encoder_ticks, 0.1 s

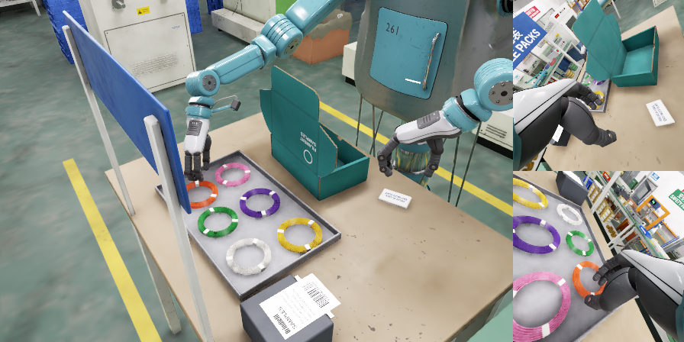R joints 60 9 -31 37 51 -54 -36, 659 -159 52, 2 1 -100, 78 63 2, 32, tips 15 23 125, 21 70 125, 4 70 125. L joints 48 76 -56 129 73 -50 3, 385 244 168, 0 0 -100, -67 74 0, 59, tips 15 -10 124, 21 -84 126, 4 -84 125. Torso joints 363. Base. Camera 958 603 657, -41 -68 -61, -83 56 -6
2725,2151,1698,2466,2632,1439,1634,32,15,23,125,21,70,125,4,70,125,2593,2915,1413,3520,2876,1477,2082,59,15,-10,124,21,-84,126,4,-84,125,363,0,0,2048

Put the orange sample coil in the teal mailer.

2719,2146,1700,2452,2634,1454,1621,32,15,23,125,21,70,125,4,70,125,2593,2915,1413,3520,2876,1477,2082,60,15,-9,124,21,-84,126,4,-84,125,363,0,0,2048
